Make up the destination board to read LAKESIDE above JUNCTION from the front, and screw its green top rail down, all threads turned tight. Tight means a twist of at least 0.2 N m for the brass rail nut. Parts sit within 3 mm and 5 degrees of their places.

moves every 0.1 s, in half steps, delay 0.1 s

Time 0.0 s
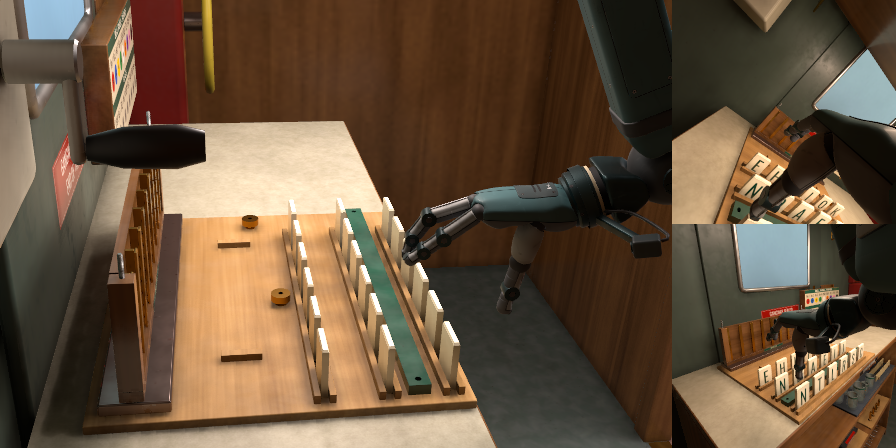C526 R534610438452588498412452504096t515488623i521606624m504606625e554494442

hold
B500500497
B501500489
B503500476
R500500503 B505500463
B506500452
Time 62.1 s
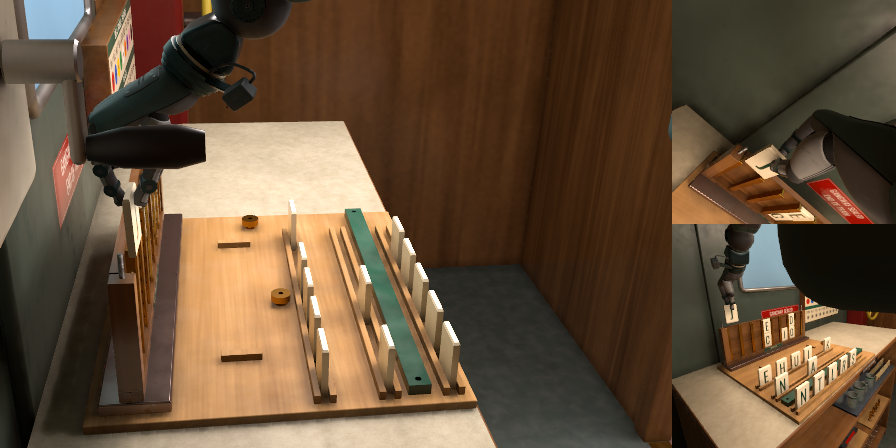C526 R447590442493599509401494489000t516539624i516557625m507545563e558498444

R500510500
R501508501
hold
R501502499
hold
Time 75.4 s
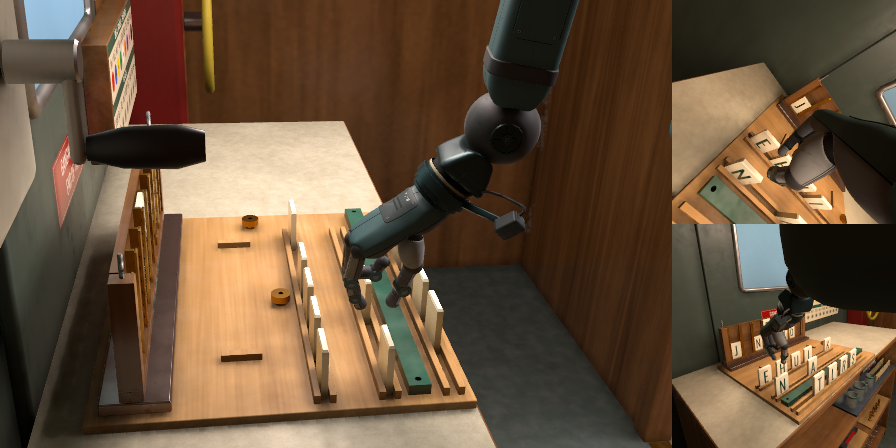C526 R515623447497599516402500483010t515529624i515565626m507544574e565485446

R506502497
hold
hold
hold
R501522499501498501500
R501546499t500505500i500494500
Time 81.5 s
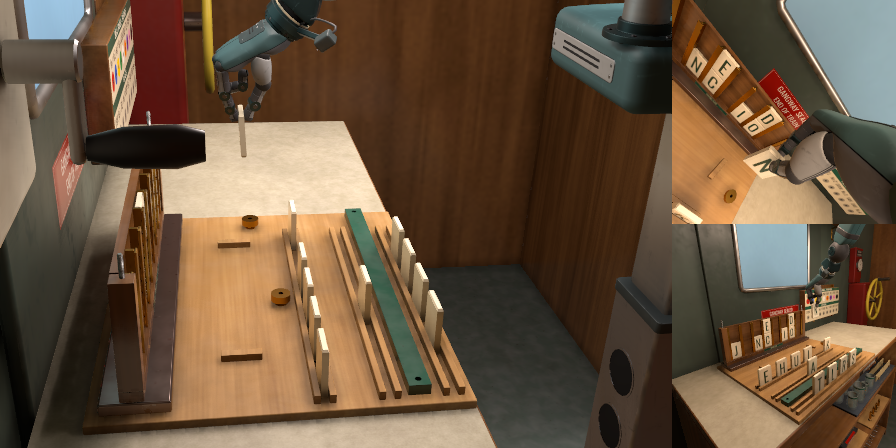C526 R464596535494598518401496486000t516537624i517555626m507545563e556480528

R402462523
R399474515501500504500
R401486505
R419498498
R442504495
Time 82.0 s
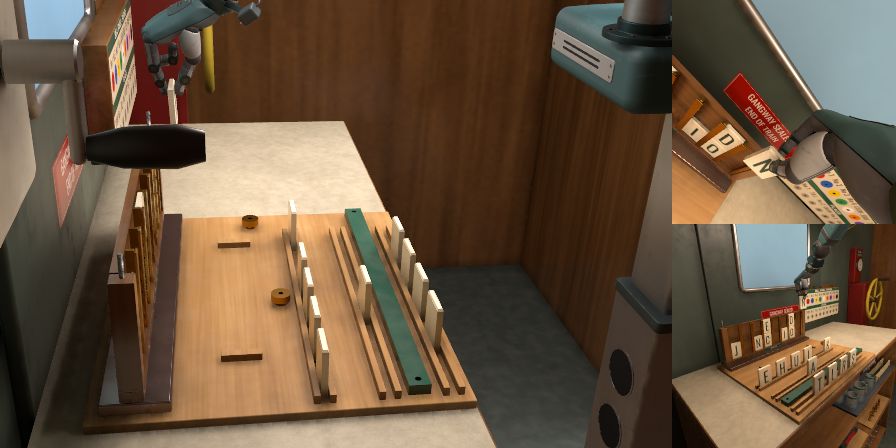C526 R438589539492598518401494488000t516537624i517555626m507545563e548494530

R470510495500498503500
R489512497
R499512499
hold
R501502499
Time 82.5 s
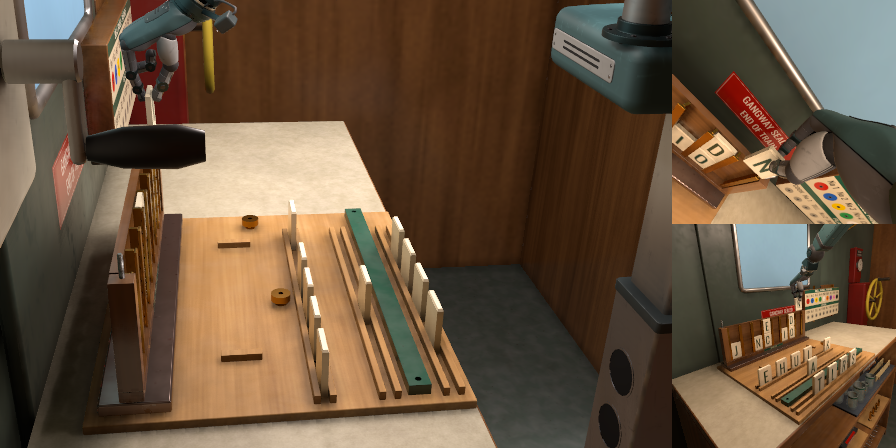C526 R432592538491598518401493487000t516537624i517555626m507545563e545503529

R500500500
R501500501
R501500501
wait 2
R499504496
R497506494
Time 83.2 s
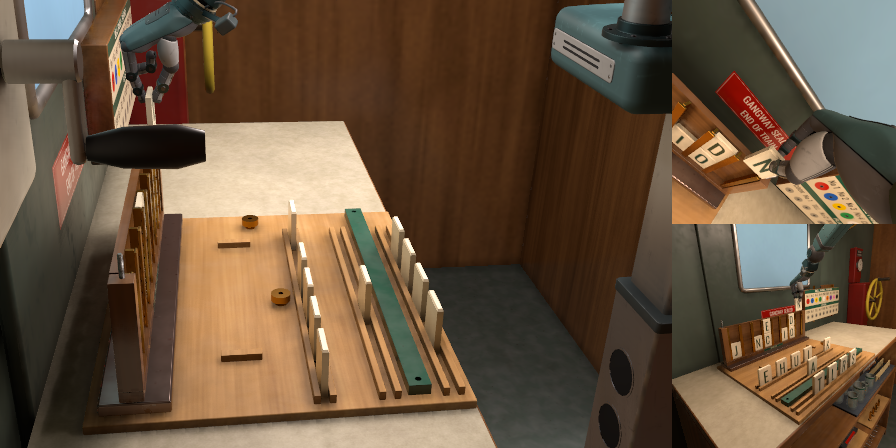C526 R433592538491598518401493487000t516537624i517555626m507545563e545504529

R494510494
R493510496
R496512499
R500510500
R501508501
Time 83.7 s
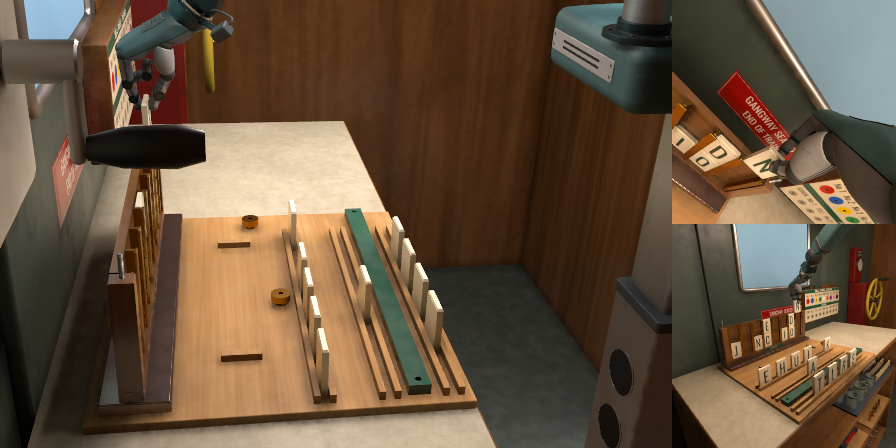C526 R431595537491598517401493487000t516537624i517555626m507545563e544507529

R503506500
R500504500
hold
R501502501
hold
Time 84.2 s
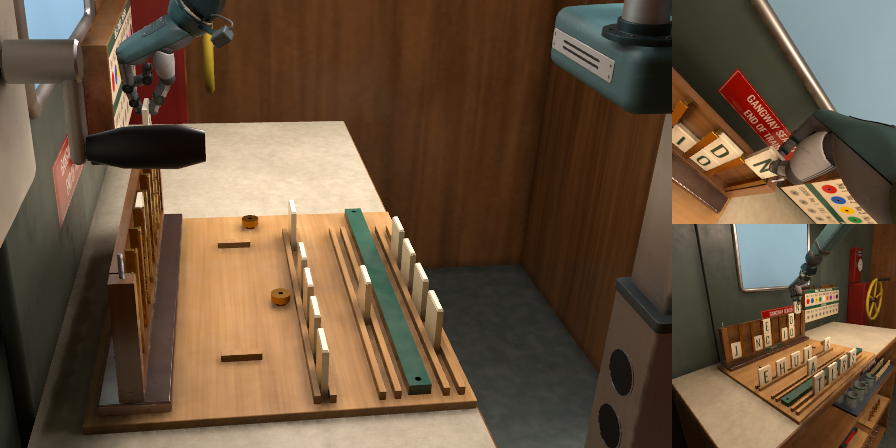C526 R431597537491598517401493487000t516537624i517555626m507545563e543508529

hold
hold
R500514500
R501532499t501506498i500492497
R503542500t500502499i500497499
R501538501t500499500i500501500
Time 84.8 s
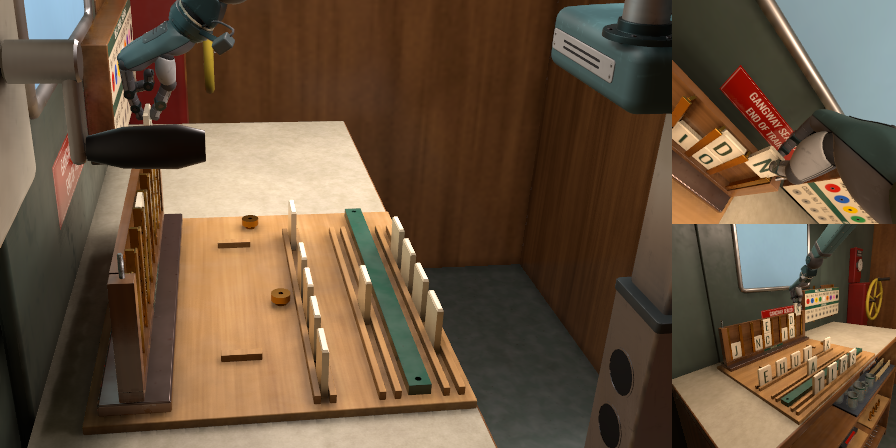C526 R431601537491598517401493487000t516536624i517555626m507545563e543511529

R501522501t500497500i500504500
R501502499t500496500i500505500
R510480490t500491500i499510499m500499505
R524470479501498501500t500495500i499508500m500499504
R547472457501494501500i499505500m500499508
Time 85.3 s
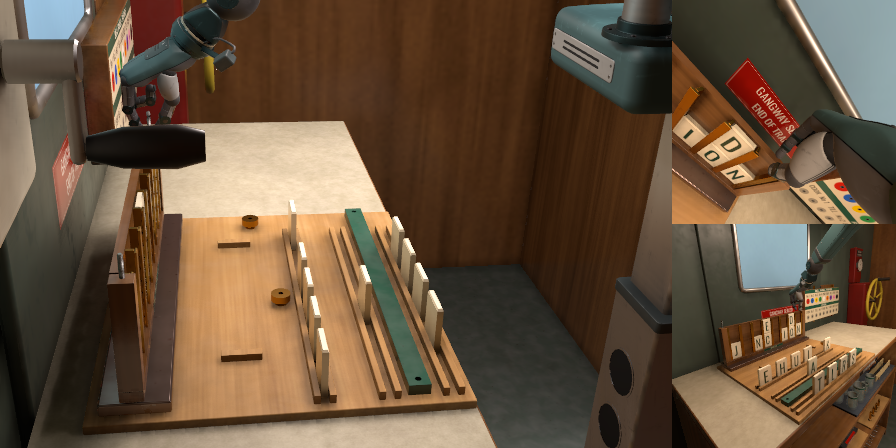C526 R433603536490598517401493486009t516530624i516562625m507544565e543508528

R569486436500490500500i499501500m500500504
R580496424500490500500m500501504
R581506423499490499500m500500502
R580516424493496496500m500500502
R577526427485504493500m499500502
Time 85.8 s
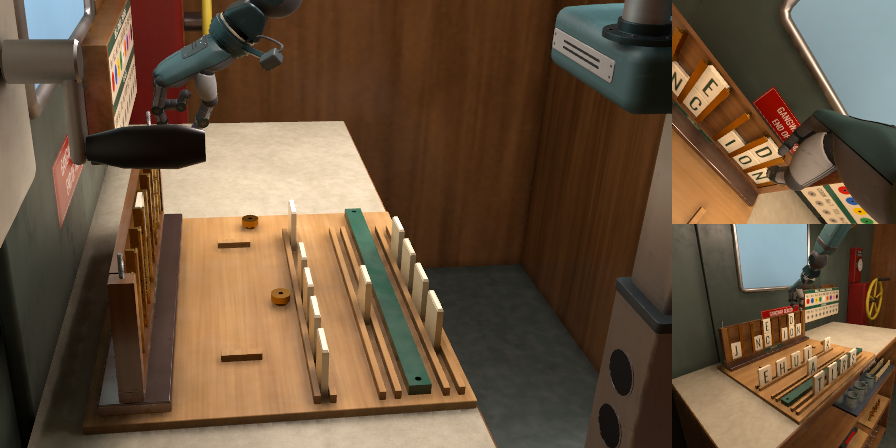C526 R449600522488598517403491479011t516528624i515565625m507544571e549493522

R574534430480510491500m499500502
R574540430480512491500
R574542430480512491500
R574544430482510493500m500500501
R574544430480510494500
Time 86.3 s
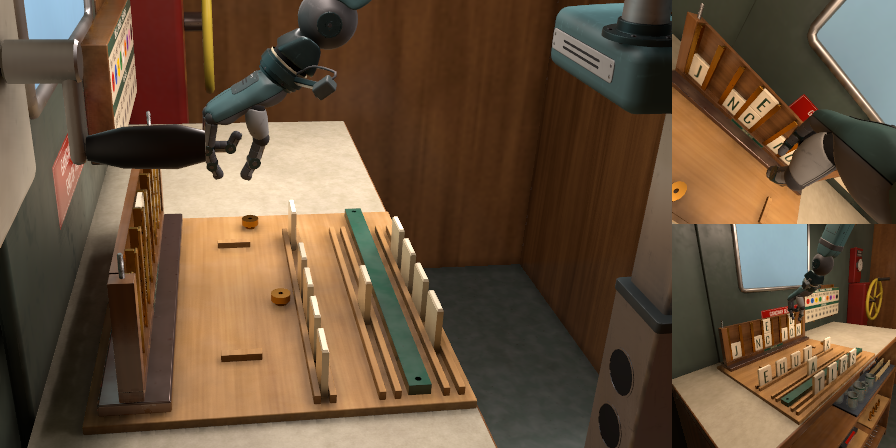C526 R470610502495600501401495488011t516529624i515565625m506543574e552487513

R573544431480512494500
R573542431480510494500
R570540434482510493500
R556532448486508494500
R537522464489506497500
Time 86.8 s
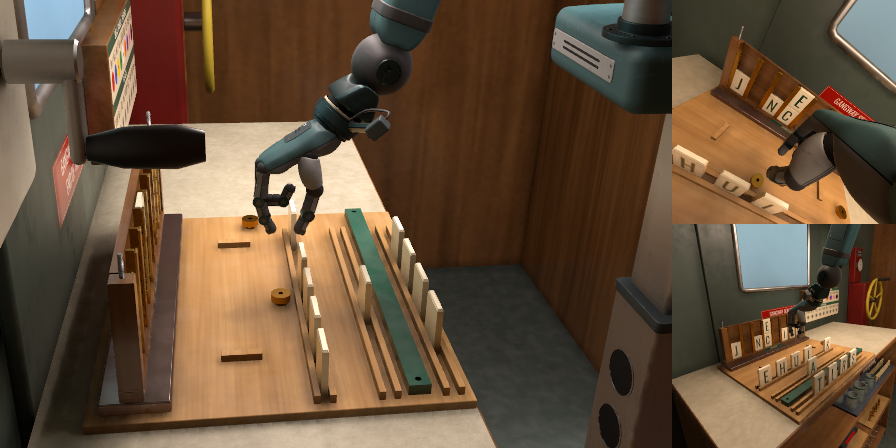C526 R487620486499599486400499497011t516529624i515565625m506543574e552489506

R521512479
R511506489
hold
R503500497
hold
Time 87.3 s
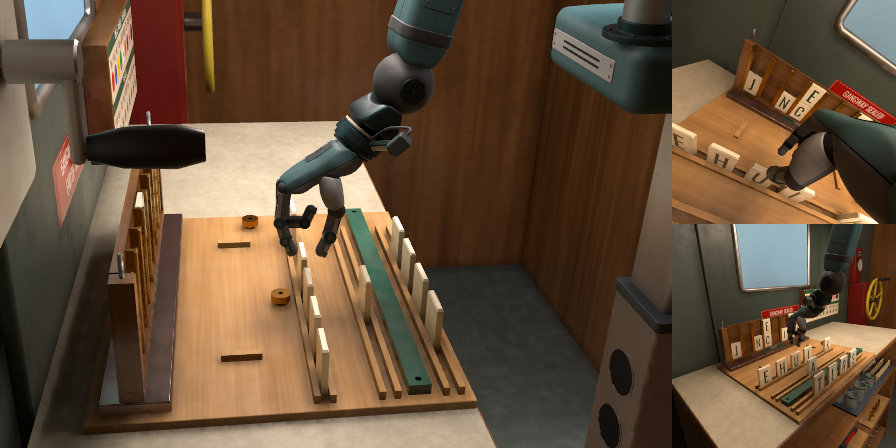C526 R493623481500598481400500500011t516529624i515565625m506543574e552490503

hold
hold
R500524500501498499500
R500546500t499504500i500495500
R500556500501498501500
R500548500t499504500i500495500
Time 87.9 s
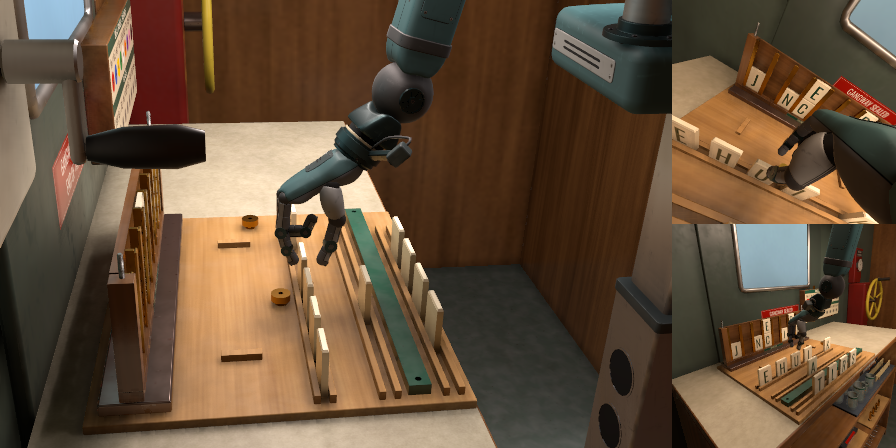C526 R493628481501598482400501499010t516529624i515565625m506543574e550494502

R500530500t500504500i501495500
R501512501500500500500t500504500i500495500
Rt500504500i500495500
Rt500504500i500495500
Rt500501500
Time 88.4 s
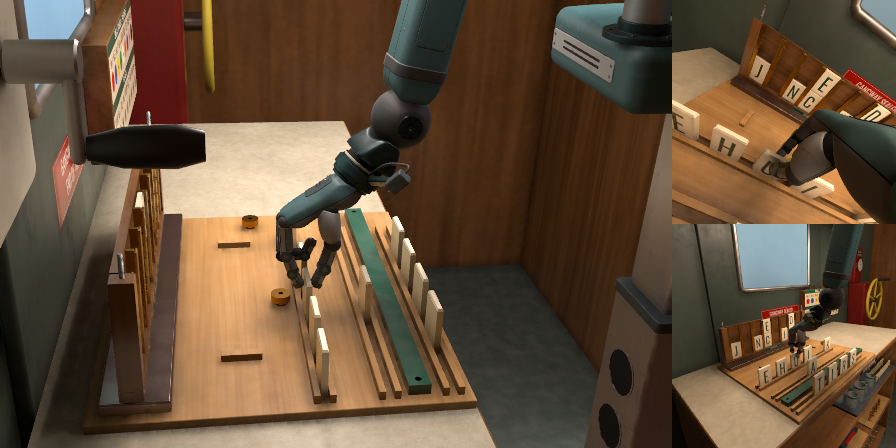C526 R493635481500598482400500498000t515535624i516557626m506543574e548500502

Rt501504499i501495498m500500499
R500496500t501508497i502492496m500500497
R500476500t501510496i502492496
R499450499t501510497i502491497m500500497
R493422496i501491497m500500497
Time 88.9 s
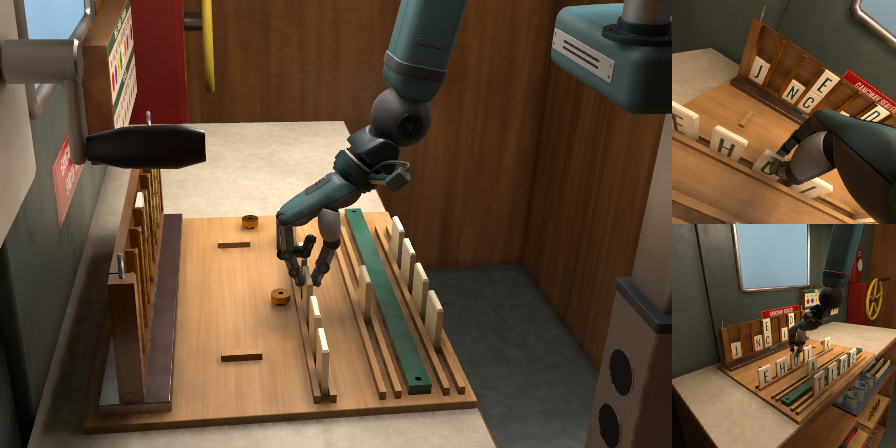C526 R492632481500598482400500498000t515537624i517555625m506544572e550496502

R483406489m500500497
R462406476500498500500m500500497
R444416463500496500500
R430428454499496501500m500500497
R424434451499496501500
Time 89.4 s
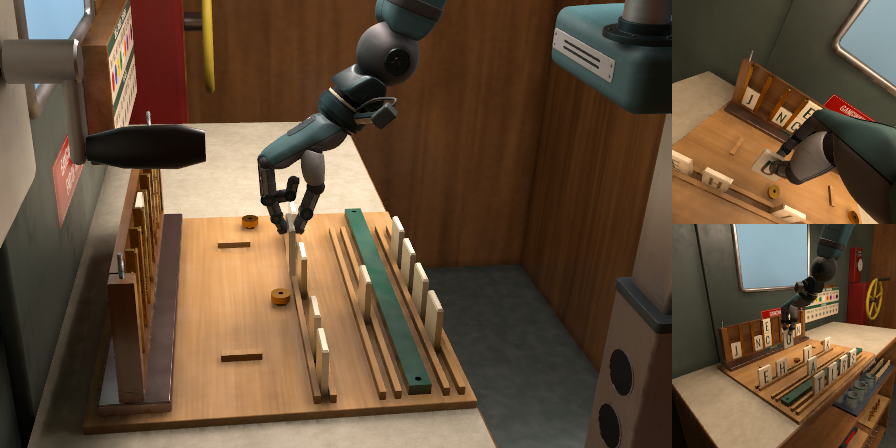C526 R484610475500598482400500496000t515537624i516555625m506544568e556484502

R423436453499496501500m500500497
R423436453499496501500
R423438453500496503500m500501497
R420442453
R414458458499498501500
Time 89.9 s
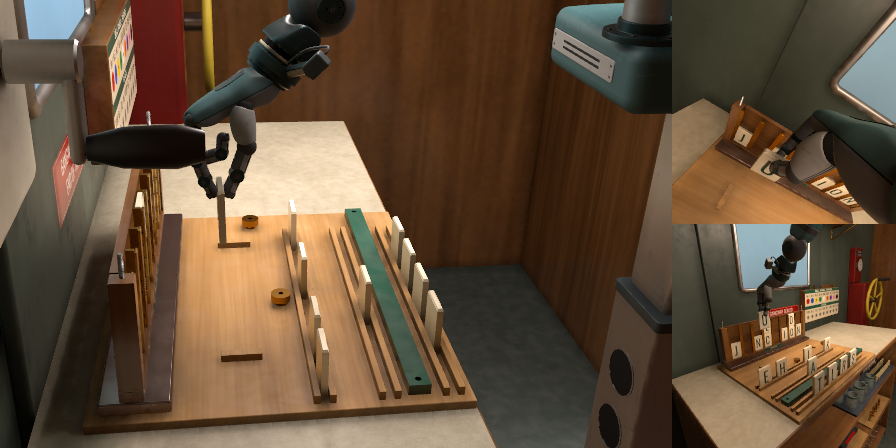C526 R463594463500598481400498493000t515537624i516555625m506545564e555487499

R410474468
R422492481499502501500
R442502490
R470510495
R490512498500500503500
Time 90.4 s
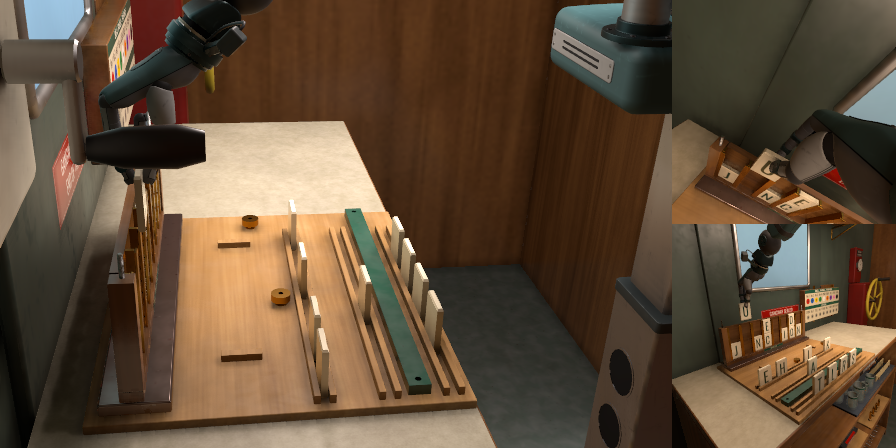C526 R445590456500598481400499493000t515537624i516555625m506545563e549502497

R499510501
R501508501
R501506501
hold
R500500500
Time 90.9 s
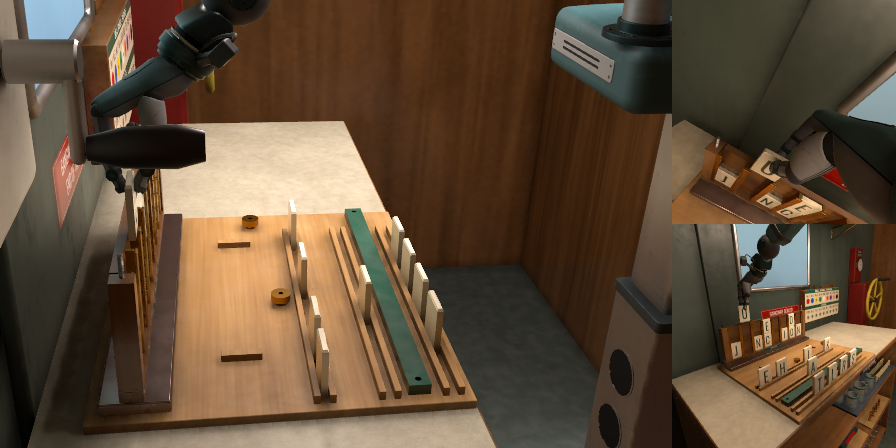C526 R444592456499598480400498493000t515537624i516555625m506545563e548503497

hold
hold
R499502501499502499500
R496506501
R494510500
R493510499
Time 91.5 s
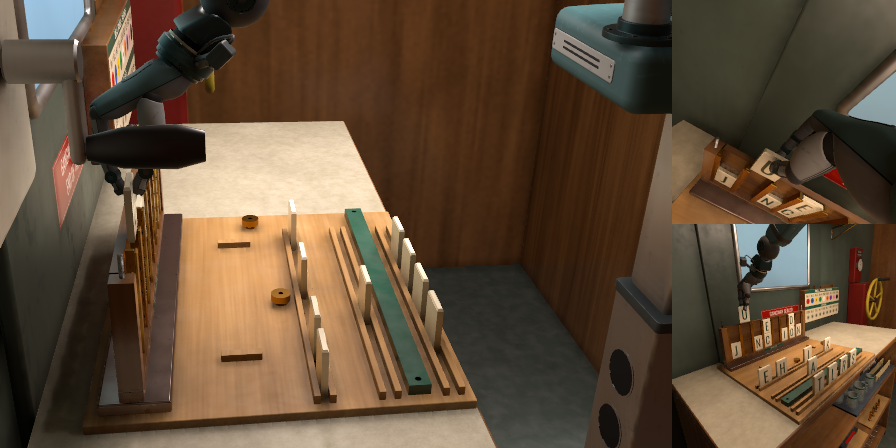C526 R444593456499598480400498494000t515537624i516555625m506545563e548505497

R494510500
R499510501
R501508501500500500500
R503508500
hold
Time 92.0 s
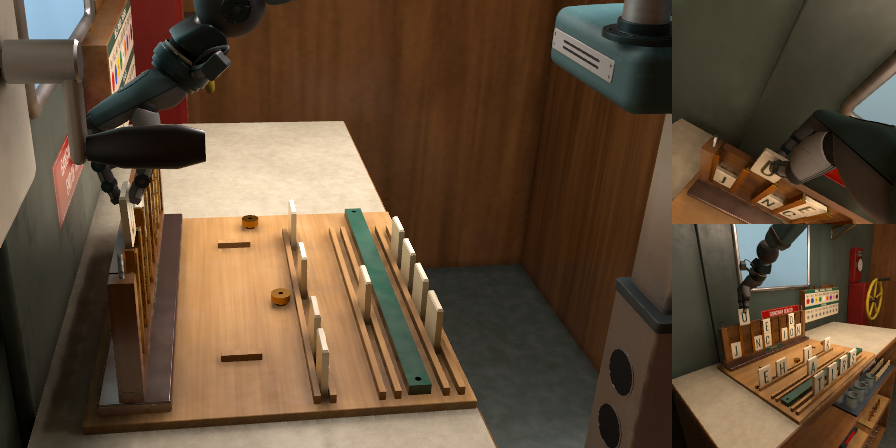C526 R443596456500598480400498494000t515537624i516555625m506545563e547507497

hold
R500500500
hold
hold
R503516500
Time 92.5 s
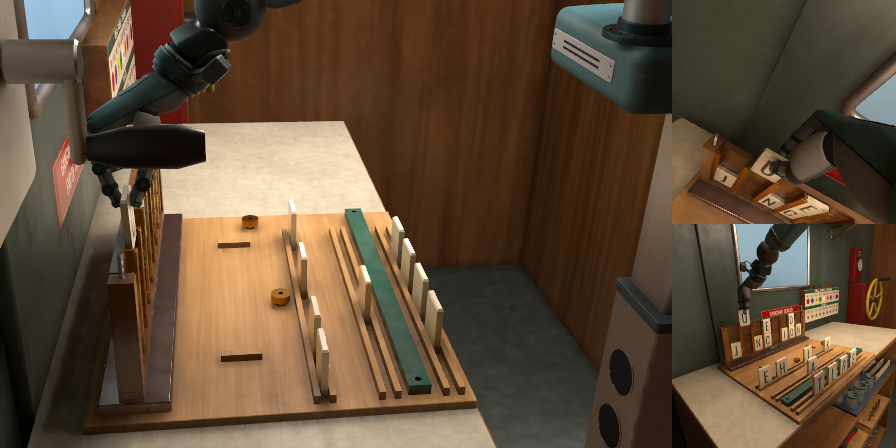C526 R443597456500598480400498494000t515537624i516555625m506545563e547507497

R503534500t501507498i501493498
R503544500t500502499i500498499
R500538500t500499500i500501500
Rt500497500i500503500
R503500500t500495500i499505500
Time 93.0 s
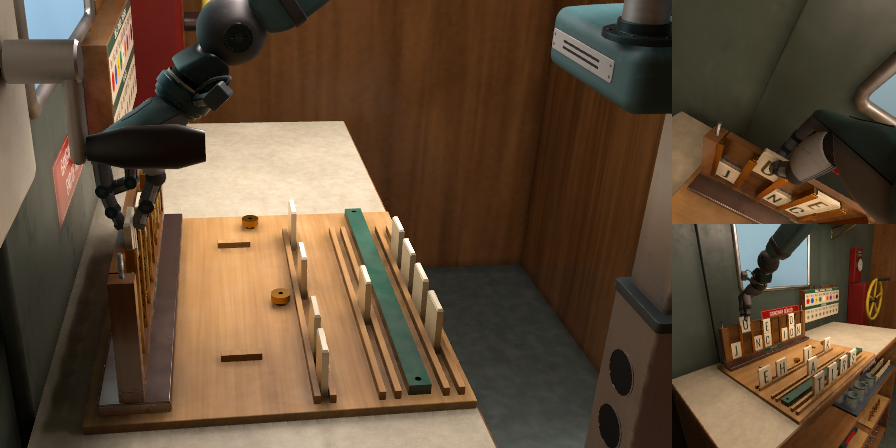C526 R443604456500598480400499494000t515536624i516556625m506545563e546512496

R513480504t500492500i499509500m500499505
R530470510t500495500i499507500m500499504
R559472523m500499508
R589488536m500500504
R603506542501502499500m500501504
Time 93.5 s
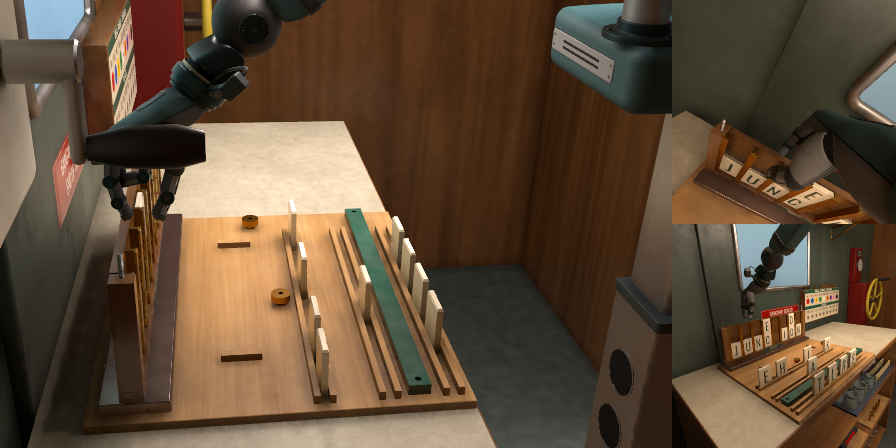C526 R451600460499598480400498494010t515529624i515565626m506543569e550497498

R603522539m500500502
R600536536m500500502
R597544536m500500502
R597546539503500497500m500500502
R597544539m500500502
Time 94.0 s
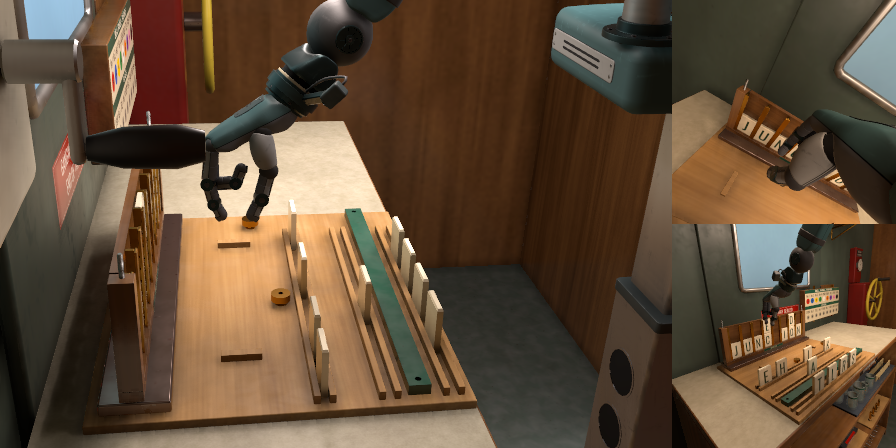C526 R475607469499598480400498495011t515529624i515565626m506544572e555486500

R596544538
R594544536501500499500
R594544536
R593542535501500499500
R572534528
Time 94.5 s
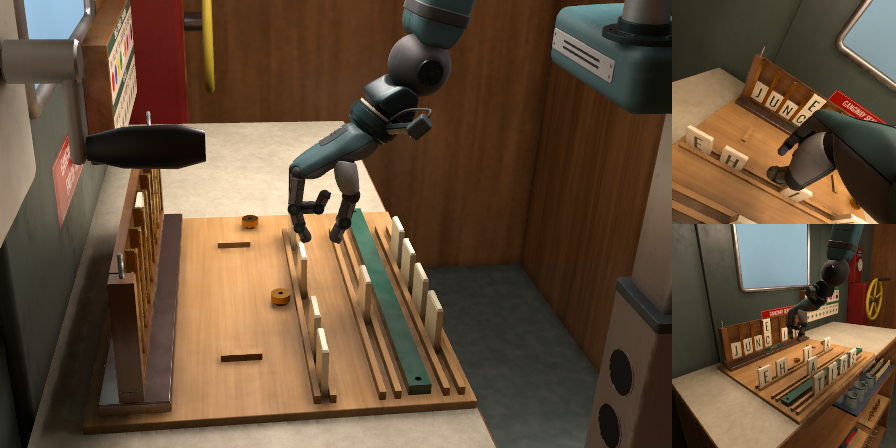C526 R499618479500598482400499495011t515529624i515565626m506544574e556484502

R548524517501500499500
R527514510
R514506506
R504502501
hold
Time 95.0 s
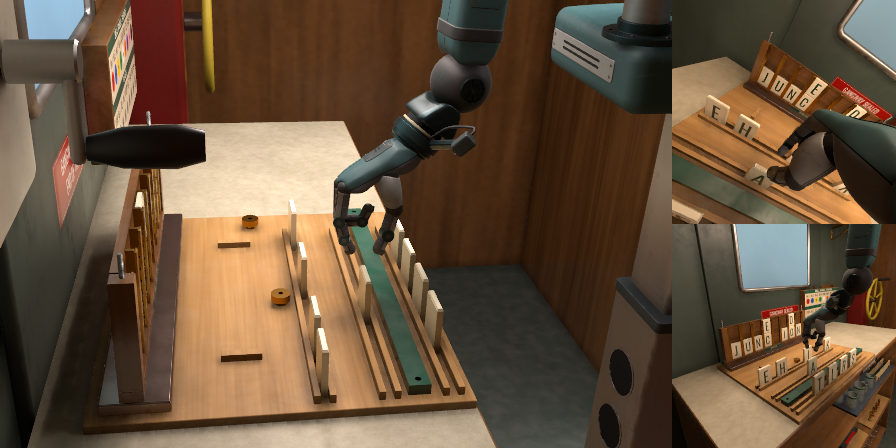C526 R511623483500598483400500495011t515529624i515565626m506544574e555486502

R500500500
hold
hold
R500524500499502499500
R500546500t500505500i500495500
R500556500
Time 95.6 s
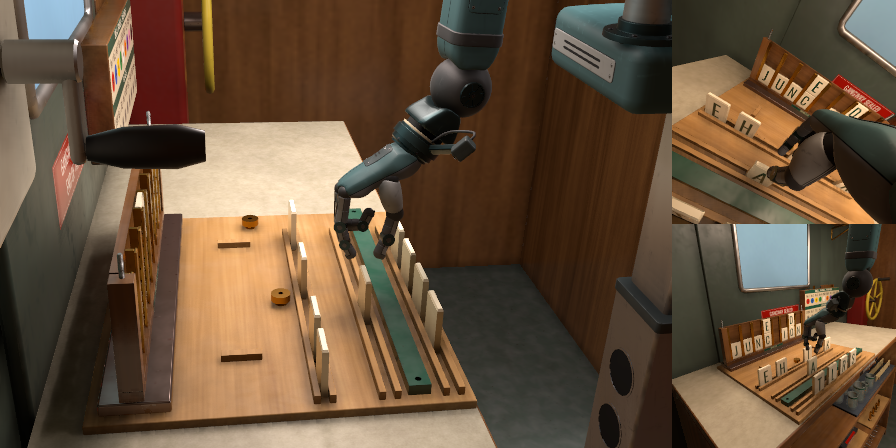C526 R511628483501598482400500496009t515529624i515564626m506544574e553490501

R500550500i501494500
R501530501t500504500i501494500
Rt500504500i501494500
R500500500t500504500i501494500
R500500500t500504500i501494500
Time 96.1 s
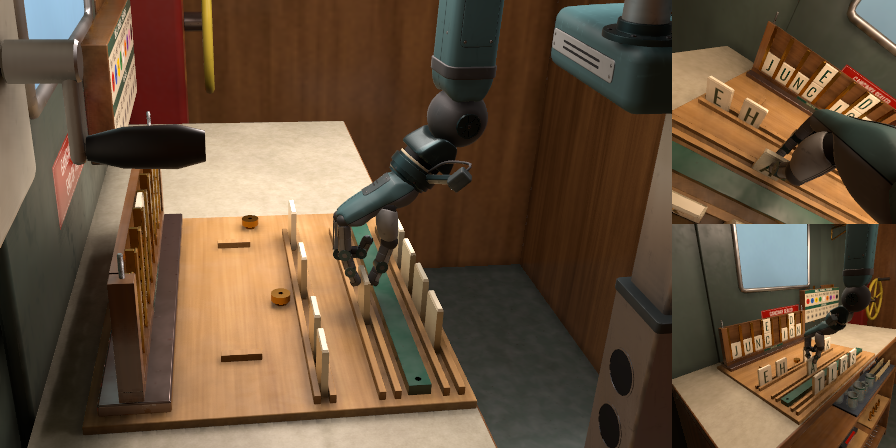C526 R511635483501598482400500496000t515535624i516556626m506544574e550496501

Rt500502499i500496498
Rt501506498i501493497m500500498
R500496500t501509497i501491496m500500497
R500474500m500500497
R499448499t501510497m500500497
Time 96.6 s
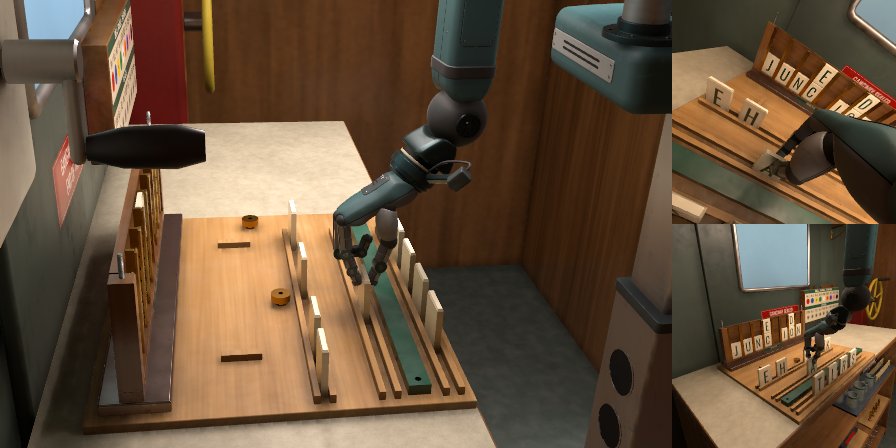C526 R511633483501598482400500496000t515536624i516554625m506544571e551494501

R490420496m500500497
R475406488m500500497
R449412477m500500497
R427428465499498501500
R411440458m500500497
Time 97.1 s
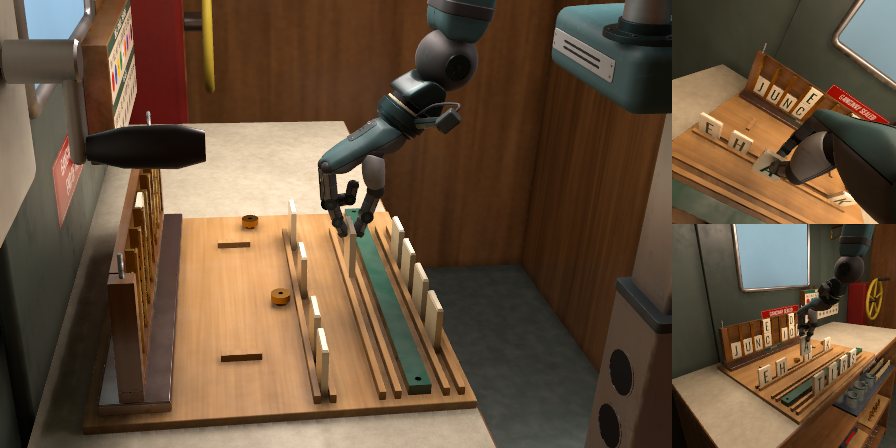C526 R504614480501598482400500496000t515536624i516554625m506544567e558481502

R407446457499498501500
R406448458499498501500
R406450458500498503500m500501497
R407450457500498503500
R407448457500498503500
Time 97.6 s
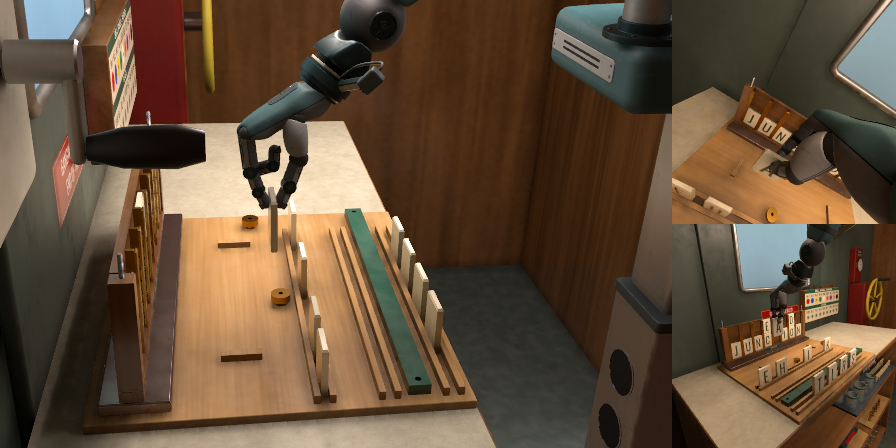C526 R480601469500598481400499494000t515536624i516554625m506545564e559480501

R407448457
R407452459500498503500
R401466465
R400480472499502501500
R414496481
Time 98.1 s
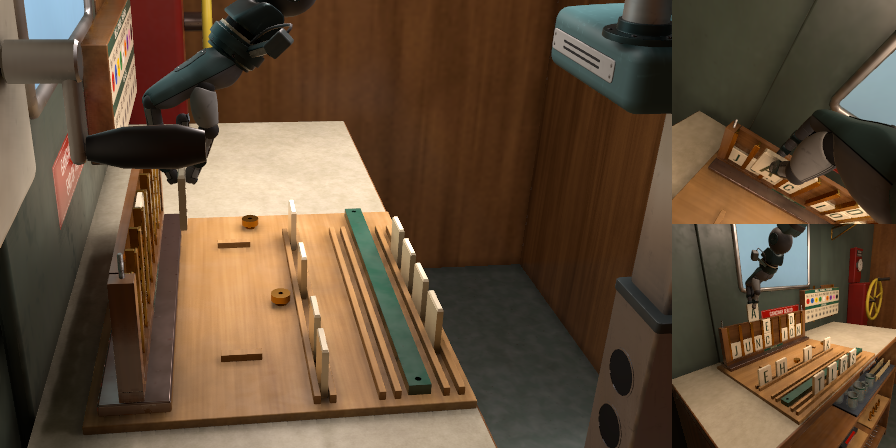C526 R453590458500598481400499492000t515536624i516554625m506545563e552493498

R438504488
R468510495
R489512500
R499510501
R501508501
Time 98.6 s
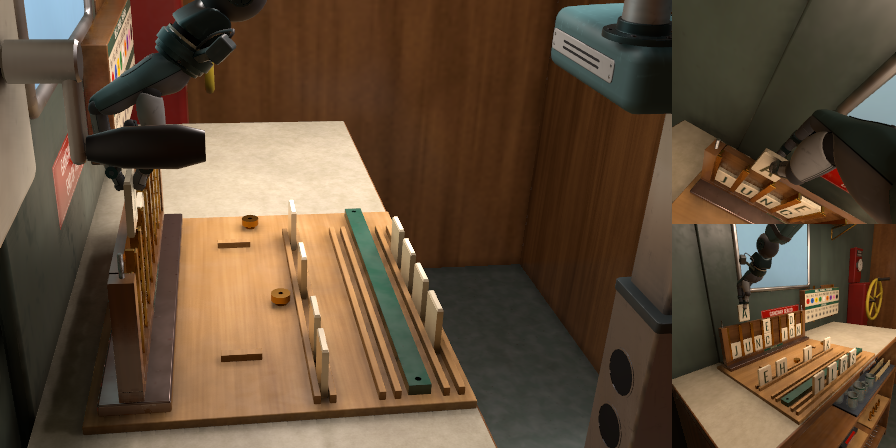C526 R444592456499598481400498493000t515536624i516554625m506545563e548503497

R501504501499500501500
hold
hold
R500500500
hold
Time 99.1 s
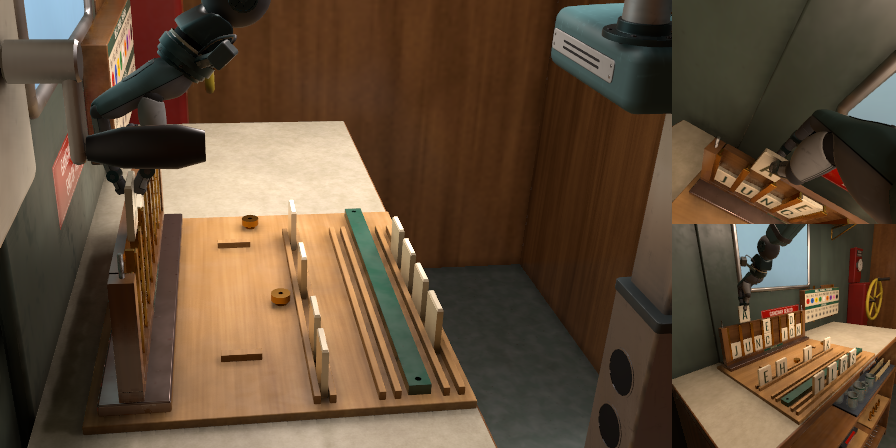C526 R444593456499598480400498493000t515536624i516554625m506545563e548503497

hold
hold
R500502500501500499500
R499504499503498494500
R494508497
R490510498
